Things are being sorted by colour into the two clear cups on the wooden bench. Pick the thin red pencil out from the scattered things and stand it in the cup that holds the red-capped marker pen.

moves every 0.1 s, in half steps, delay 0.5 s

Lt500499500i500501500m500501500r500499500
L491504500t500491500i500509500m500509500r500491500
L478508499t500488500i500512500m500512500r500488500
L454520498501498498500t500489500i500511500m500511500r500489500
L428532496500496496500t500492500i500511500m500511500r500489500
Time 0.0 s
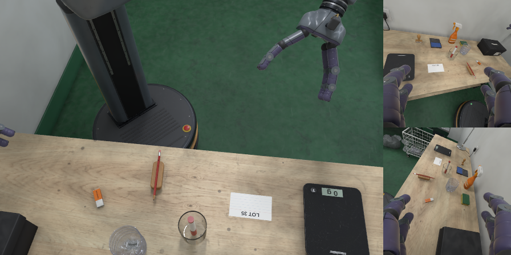C557 R371661336573565478500468405151t522413676i522587676m478587676r478413676e292580445 L556661387452560436412471539152t522588676i522412676m478412676r478588676e537669513

L410538495500494496500t500495500i500511500m500511500r500489500
L405540495500494496500t500495500i500511500m500511500r500489500
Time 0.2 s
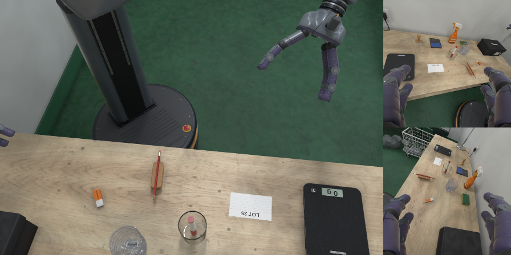C557 R371662336573565478500468405151t522413676i522587676m478587676r478413676e292580445 L555662387452560436412471539152t522585676i522415676m478415676r478585676e536669514

L405542495500496496500t500494500i500511500m500511500r500489500
L408542494500496496500t500493500i500511500m500511500r500489500
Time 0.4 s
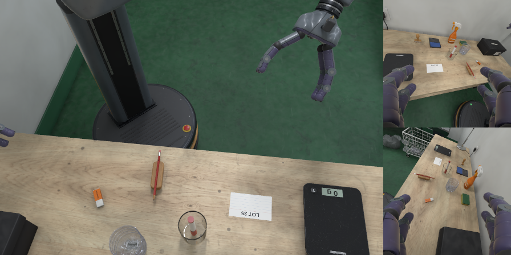C557 R371662336573565478500468405151t522413676i522587676m478587676r478413676e292580445 L551664387453561436412472538134t522576676i522424676m478424676r478576676e535671515

L408542494500496496500t500492500i500512500m500512500r500489500
L408544494500494496500t500492500i500512500m500512500r500488500
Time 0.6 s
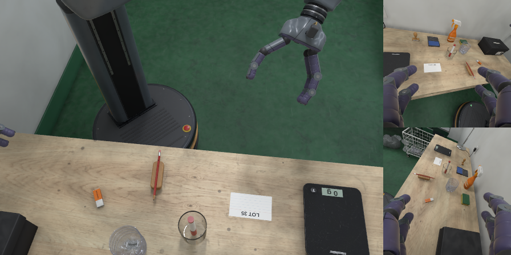C557 R371662336573565478500468405151t522413676i522587676m478587676r478413676e292580445 L541668386456562435410474536123t522572676i522430676m478430676r478570676e532675519

L407544496501494494500t500491500i500512500m500512500r500488500
L409544497501494494500t500491500i500512500m500512500r500488500
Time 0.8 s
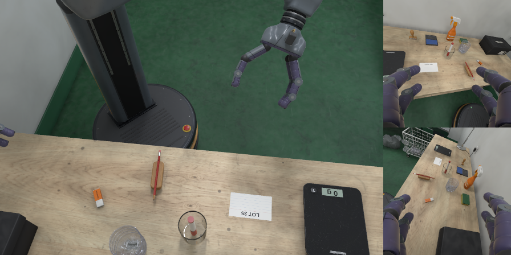C557 R371662336573565478500468405151t522413676i522587676m478587676r478413676e292580445 L530673385458563434409475534114t522569676i522436676m478436676r478564676e529679522

L410546495501494494500t500491500i500512500m500512500r500488500
L411548493501494494500t500491500i500512500m500512500r500488500
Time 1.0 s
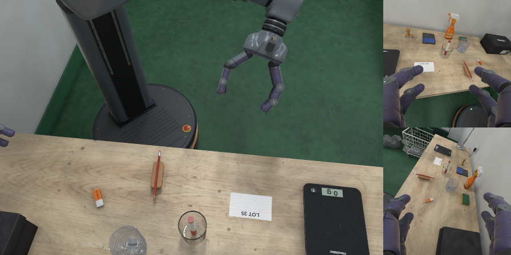C557 R371662336573565478500468405151t522413676i522587676m478587676r478413676e292580445 L523676385460563434408477533105t522565676i522441676m478441676r478559676e527680524

L411548494501494494500t500489500i500512500m500512500r500488500
L410548495501492494500t500488500i500505500m500505500r500495500
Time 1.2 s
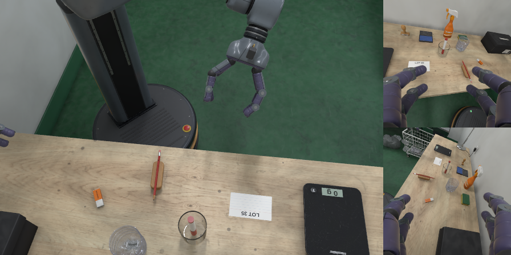C557 R371662336573565478500468405151t522413676i522587676m478587676r478413676e292580445 L510683384464565433407479530090t522559676i522450676m478450676r478550676e522685527

L412550494501490494500t500488500i500505500m500505500r500494500
L412554494500490491500t500488500r500497500
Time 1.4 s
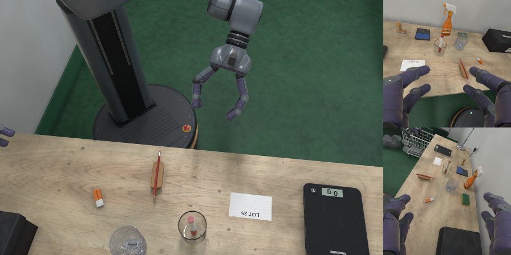C557 R371662336573565478500468405151t522413676i522587676m478587676r478413676e292580445 L500688384467566432406481528077t522553676i522457676m478457676r478543676e519687528

L415556494501490489500t500496499i500509498m500509498r500491498
L418560493501490489500t500486496i500524493m500524493r500476493
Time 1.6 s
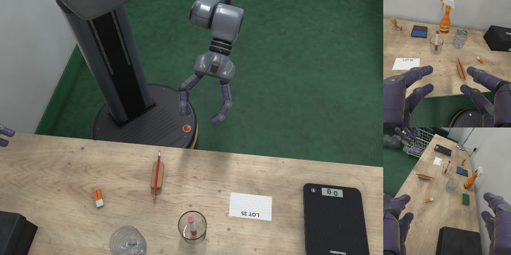C557 R371662336573565478500468405151t522413676i522587676m478587676r478413676e292580445 L490693383470567432405483525064t522547676i522464676m478464676r478536676e514690528

L429562494501488489500t500495499i500506499m500506499r500494499
L444562495502486488500t500486497i500513496m500513496r500487496
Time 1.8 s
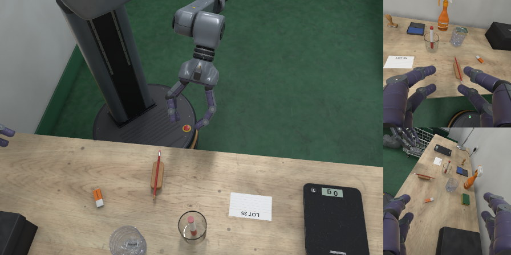C557 R371662336573565478500468405151t522413676i522587676m478587676r478413676e292580445 L481699382474568431403485522054t522539676i522467676m478467676r478533676e509694527

L463552496501488489500t500504502i500486504m500486504r500514504
L481536497500490491500
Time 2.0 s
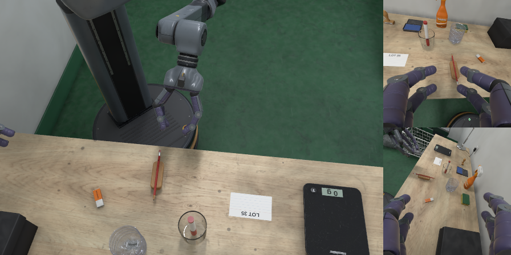C557 R371662336573565478500468405151t522413676i522587676m478587676r478413676e292580445 L472705381480569431402489518045t522533676i522469676m478469676r478530676e503697526

L494520499
Lr500506501
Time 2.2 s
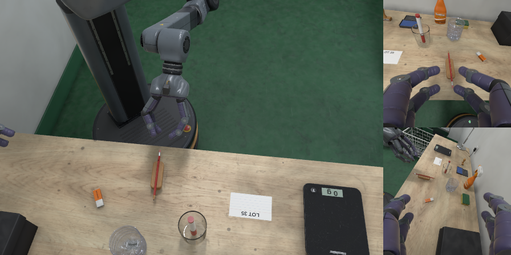C557 R371662336573565478500468405151t522413676i522587676m478587676r478413676e292580445 L464712380486571431401493514024t522527674i522483672m478483672r478517672e496700526

hold
hold
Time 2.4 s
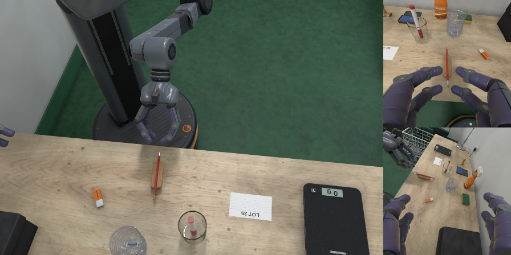C557 R371662336573565478500468405151t522413676i522587676m478587676r478413676e292580445 L460717380491572431401497510022t522523674i522483673m478483673r478517673e493701525

L501502498t500499500i500501500m500501500r500499500
L501510494t500495500i500505500m500505500r500495500
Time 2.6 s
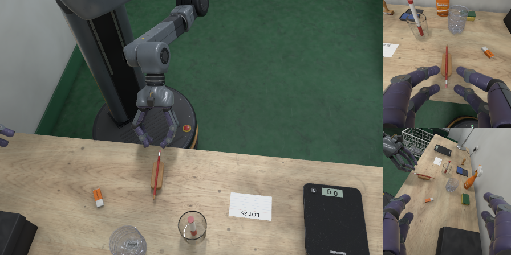C557 R371662336573565478500468405151t522413676i522587676m478587676r478413676e292580445 L458720380495572431400500506040t522530676i522471676m478471676r478529676e489702525

L501518489e504500493
L499526484t500495500i500505500m500505500r500495500e504500488
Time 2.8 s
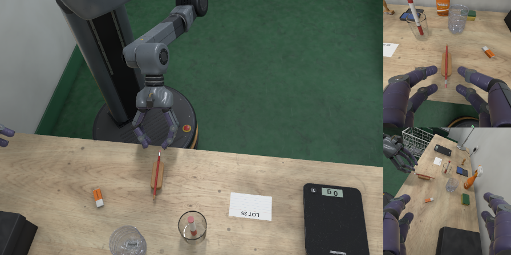C557 R371662336573565478500468405151t522413676i522587676m478587676r478413676e292580445 L458720380495572430400499506042t522530676i522470676m478470676r478530676e489702525

L500530479t500495500i500506500m500506500r500495500
L500530479500500500500t500495500i500505500m500505500r500495500
L500526482t500495500i500505500m500505500r500495500
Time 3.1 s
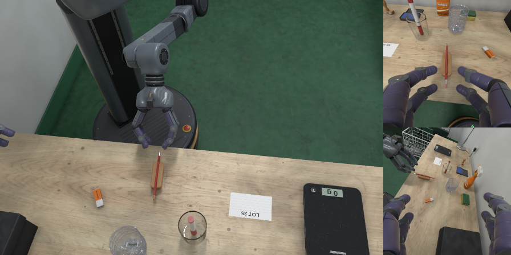C557 R371662336573565478500468405151t522413676i522587676m478587676r478413676e292580445 L458721379495572430400499506041t522530676i522470676m478470676r478530676e489702525

L500518487t500495500i500506500m500506500r500495500
L500512491t500495500i500505500m500505500r500495500
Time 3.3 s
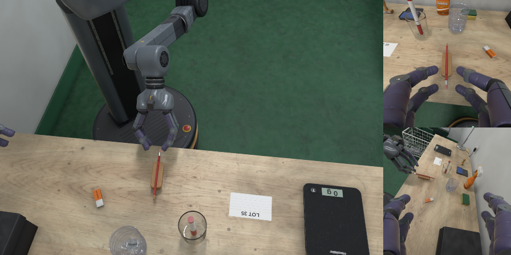C557 R371662336573565478500468405151t522413676i522587676m478587676r478413676e292580445 L459723378495572431400500506033t522526676i522474676m478474676r478526676e489702524

L500508496t500495500i500506500m500506500r500495500
L499504497t500495500i500506500m500506500r500494500
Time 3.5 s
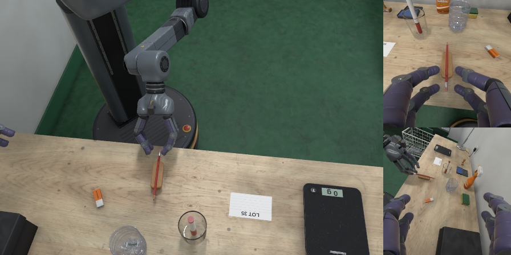C557 R371662336573565478500468405151t522413676i522587676m478587676r478413676e292580445 L459727375495572431400500506028t522523676i522477676m478477676r478524676e488702522

Lt500495500i500506500m500506500r500494500
Lt500495500i500506500m500506500r500494500
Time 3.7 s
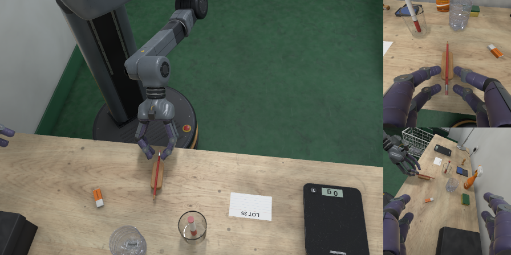C557 R371662336573565478500468405151t522413676i522587676m478587676r478413676e292580445 L458729373495572431400500506022t522520676i522479676m478479676r478521676e488702521

L500500500t500495500i500506500m500506500r500494500
Lt500495500i500506499m500501499r500499499
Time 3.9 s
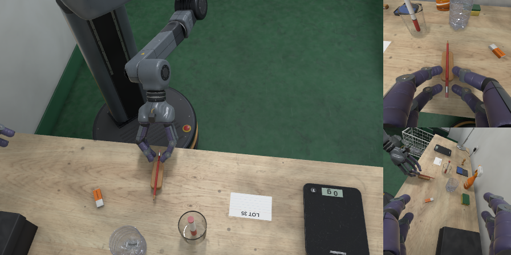C557 R371662336573565478500468405151t522413676i522587676m478587676r478413676e292580445 L459731373495572431400500506015t522517676i522483676m478483676r478518676e488702521

Lt500498500i500502499m500503499r500497499
Lt500498499i500505498m500507497r500493497
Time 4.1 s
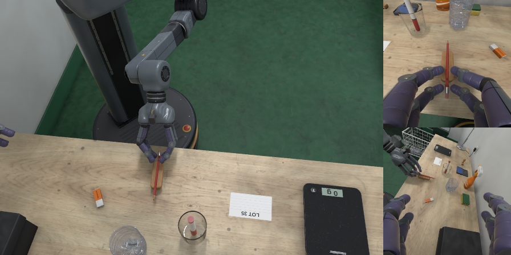C557 R371662336573565478500468405151t522413676i522587676m478587676r478413676e292580445 L458731372495572431400500506009t522514676i522486676m478486676r478515676e487703521

hold
Lt500497498i500506497m500509497r500491497
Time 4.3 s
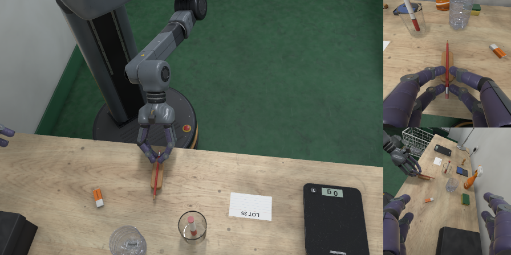C557 R371662336573565478500468405151t522413676i522587676m478587676r478413676e292580445 L458731372495572431400500506004t522511676i522488676m478488676r478513676e487703521

Lt500499499i500504498m500507498r500493498
hold
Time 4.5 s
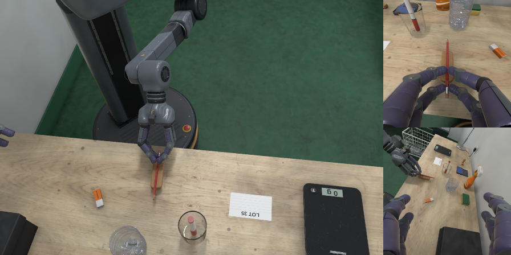C557 R371662336573565478500468405151t522413676i522587676m478587676r478413676e292580445 L458731372495572431400500506000t522509676i522491676m478489677r478512677e487703521

L500498500
L500490500t500498499
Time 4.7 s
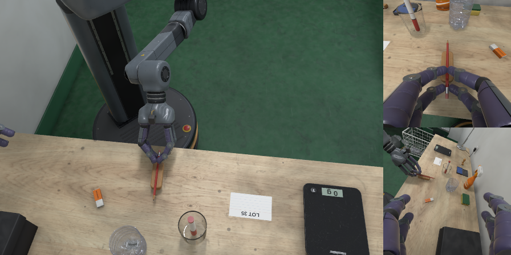C557 R371662336573565478500468405151t522413676i522587676m478587676r478413676e292580445 L458731372495572431400500506000t522508676i522492676m478489676r478512676e487703521

L500478500
L500456496500502496500
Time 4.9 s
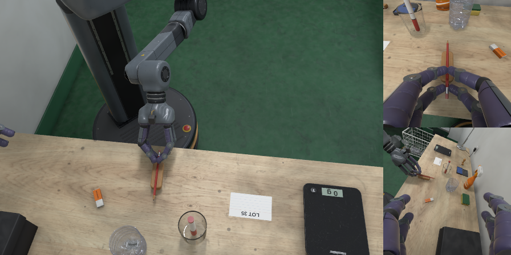C557 R371662336573565478500468405151t522413676i522587676m478587676r478413676e292580445 L458731372495572431400500506000t522509675i522493675m478489677r478512676e487703521

L502436492501508489500e520492467
L499416484504522475500e541482440
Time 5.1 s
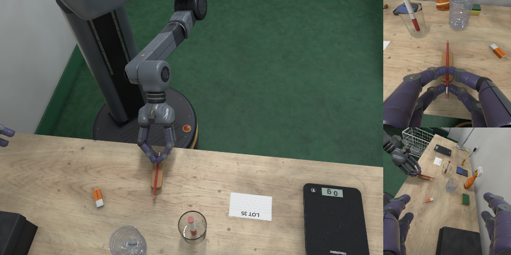C557 R371662336573565478500468405151t522413676i522587676m478587676r478413676e292580445 L458731372495572431400500506000t522509675i522493675m478489677r478512677e487703521

L501404476508536459500
L503406468508542450500
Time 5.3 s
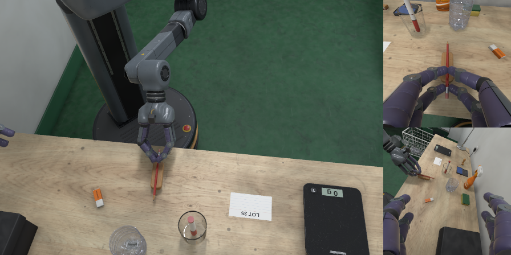C557 R371662336573565478500468405151t522413676i522587676m478587676r478413676e292580445 L458730372495572431400500506000t522509675i522493675m478489677r478512677e487703520

L505416464508544450500
L507428461508544450500
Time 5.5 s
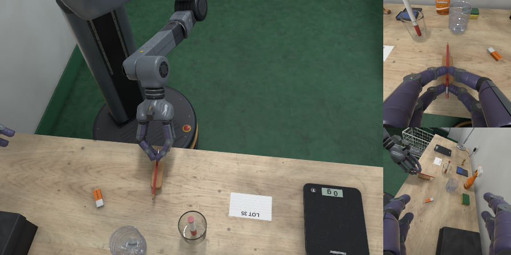C557 R371661336573565478500468405151t522413676i522587676m478587676r478413676e292580445 L458722371496572431400503509000t522509675i522493675m478489677r478512677e489702517

L511434458508544450500
L513444457508544450500e543436419
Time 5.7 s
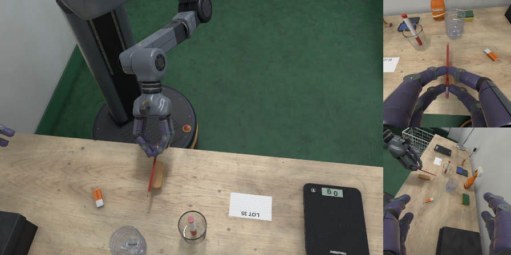C557 R371661336573565478500468405151t522413676i522587676m478587676r478413676e292580445 L459711369499574433404518522000t522509675i522493675m478489677r478512677e495699508

L515450458508544450500
L518456457508544450500
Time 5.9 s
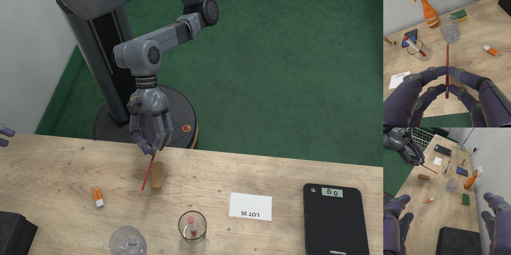C557 R371662336573565478500468405151t522413676i522587676m478587676r478413676e292580445 L459704366502575434411531534000t522509675i522493675m478489677r478512677e497697503

L518462457508544450500
L520470458508544450500
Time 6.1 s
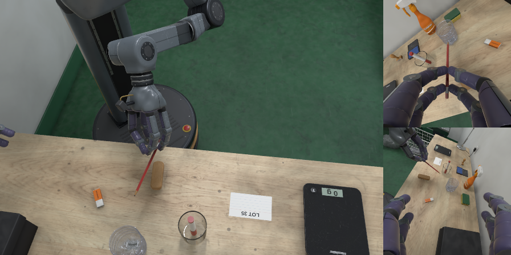C557 R371662336573565478500468405151t522413676i522587676m478587676r478413676e292580445 L461695361507577437431549553000t522509675i522493675m478489677r478512677e504688488

L522474458507544452500
L524478459506544451500
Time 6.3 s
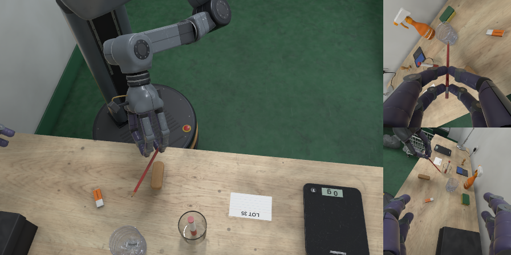C557 R371662336573565478500468405151t522413676i522587676m478587676r478413676e292580445 L462691357510577438446557562000t522509675i522493675m478489677r478512677e507685484

L525484461506544451500
L526490464508542450500e526442480
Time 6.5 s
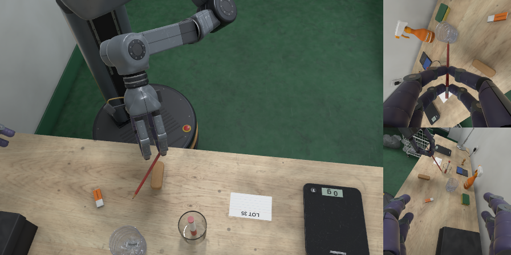C557 R371662336573565478500468405151t522413676i522587676m478587676r478413676e292580445 L464685351516577438475564573000t522509675i522493675m478489677r478512677e512674474

L527492467508542450500
L527496467506544451500
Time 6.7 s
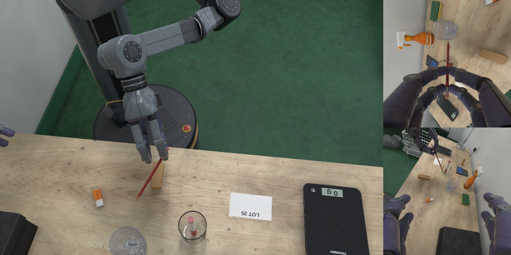C557 R371662336573565478500468405151t522413676i522587676m478587676r478413676e292580445 L467683346520575437500564577000t522509675i522493675m478489677r478512677e515667469

L526500468506546451500
L527502471508544450500
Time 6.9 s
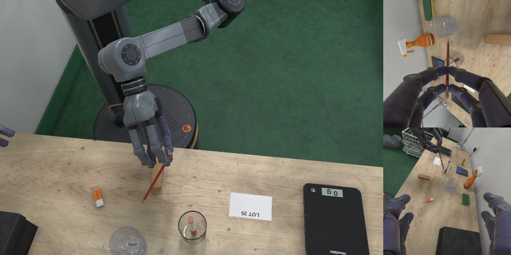C557 R371662336573565478500468405151t522413676i522587676m478587676r478413676e292580445 L470681342524573436526559576000t522509675i522493675m478489677r478512677e517662467

L527506474507542452500
L520508479506538458500
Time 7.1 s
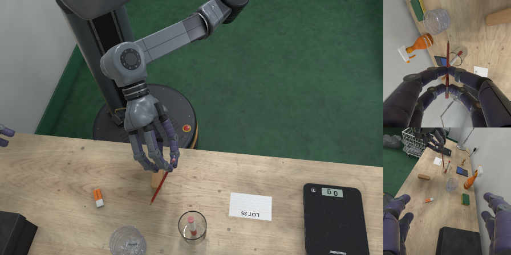C557 R371662336573565478500468405151t522413676i522587676m478587676r478413676e292580445 L473680338528570434548549572000t522509675i522493675m478489677r478512677e520655465

L517508484505532464500
L512508490501522476500
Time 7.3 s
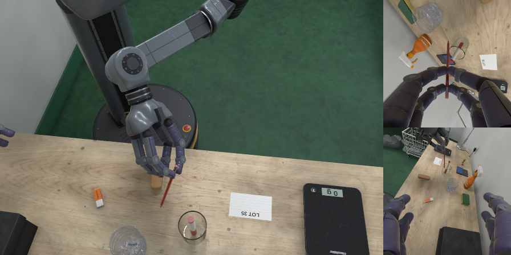C557 R371662336573565478500468405151t522413676i522587676m478587676r478413676e292580445 L476680334529566431569536563000t522509675i522493675m478489677r478512677e522651464

L506506497500512487500
L501502498501506494500e504488500
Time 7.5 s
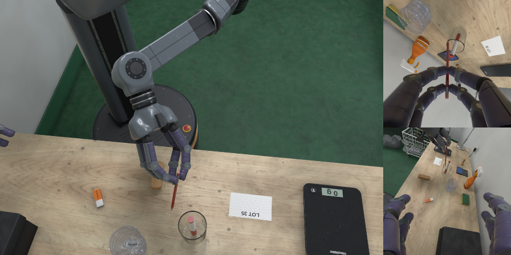C557 R371662336573565478500468405151t522413676i522587676m478587676r478413676e292580445 L478680331530564429580524555000t522509675i522493675m478489677r478512677e523648464

hold
hold
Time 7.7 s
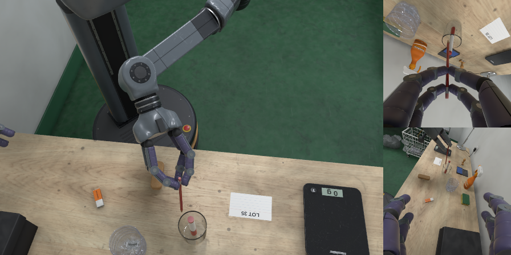C557 R371662336573565478500468405151t522413676i522587676m478587676r478413676e292580445 L481681329529560426591506541000t522509675i522493675m478489677r478512677e526644464

hold
L500508500
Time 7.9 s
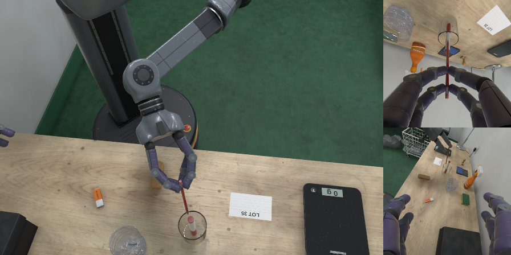C557 R371662336573565478500468405151t522413676i522587676m478587676r478413676e292580445 L481682328529559425593501536000t522509675i522493675m478489677r478512677e527643464

L500520500
L500538500
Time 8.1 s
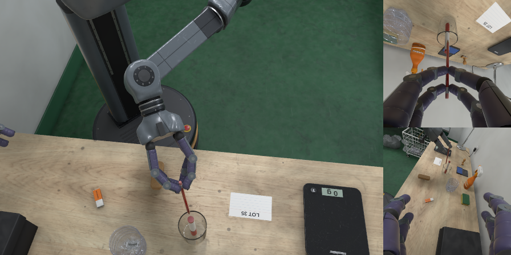C557 R371662336573565478500468405151t522413676i522587676m478587676r478413676e292580445 L481682328529559424594499535000t522509675i522493675m478489677r478512677e527642464

L501554498
L500564500
